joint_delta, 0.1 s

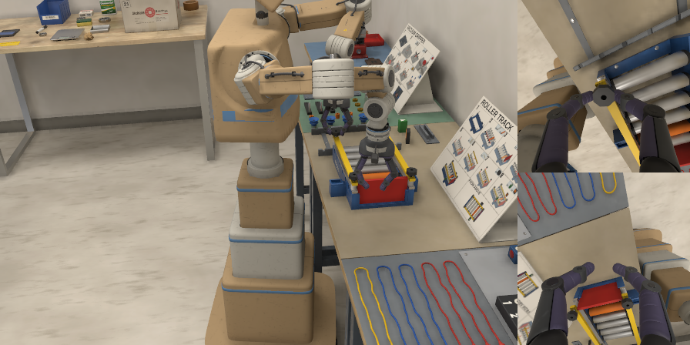R joints 118 48 -123 119 -70 10 -12, 342 -328 185, 0 0 -100, -98 18 0, 27, tips 0 -22 146, 0 21 147. L joints 100 11 -113 130 -67 -7 13, 244 137 119, 0 0 -100, 97 -22 0, 25, tips 0 21 145, 0 -21 146. Torso joints 575. Base. Camera 208 -1647 995, -12 86 -50, 99 11 -5

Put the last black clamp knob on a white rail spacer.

R500500500500500500500501t500500500 L498500499500500497500505t500504500i500497500 B500500500
